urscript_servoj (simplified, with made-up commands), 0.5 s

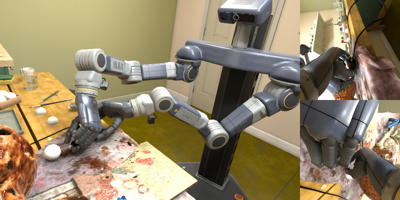R joints 20 92 -63 37 81 -79 -96, 726 -202 829, 57 -30 -77, -7 91 -40, 7, tips 15 32 124, 16 64 125, 6 43 74, -10 40 66, -21 39 60. L joints -45 56 11 64 -2 -49 -70, 640 -211 822, 85 -1 -52, -8 99 -15, 29, tips 14 -26 124, 21 -72 125, 4 -69 125, -12 -66 122, -28 -68 109. Torso joints 322. Camera 991 232 1175, -76 -53 -38, -60 79 10
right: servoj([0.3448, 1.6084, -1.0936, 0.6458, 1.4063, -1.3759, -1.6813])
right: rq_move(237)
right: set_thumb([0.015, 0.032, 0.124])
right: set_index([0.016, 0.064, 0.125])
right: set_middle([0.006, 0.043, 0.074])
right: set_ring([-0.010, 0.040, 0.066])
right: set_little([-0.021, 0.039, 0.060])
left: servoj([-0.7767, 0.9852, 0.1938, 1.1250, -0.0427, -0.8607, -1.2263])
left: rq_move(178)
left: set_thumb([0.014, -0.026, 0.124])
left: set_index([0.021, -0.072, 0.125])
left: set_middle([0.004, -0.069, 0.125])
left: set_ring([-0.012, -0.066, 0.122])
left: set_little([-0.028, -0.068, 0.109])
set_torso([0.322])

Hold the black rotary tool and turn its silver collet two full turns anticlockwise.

right: servoj([0.3481, 1.5936, -1.0936, 0.6503, 1.4012, -1.3661, -1.6853])
right: rq_move(255)
right: set_thumb([0.015, 0.037, 0.124])
right: set_index([0.016, 0.056, 0.125])
left: servoj([-0.7753, 0.9830, 0.1941, 1.1157, -0.0416, -0.8638, -1.2280])
left: rq_move(218)
left: set_thumb([0.018, -0.042, 0.120])
left: set_index([0.020, -0.059, 0.123])
left: set_middle([0.004, -0.066, 0.124])
left: set_ring([-0.012, -0.067, 0.122])
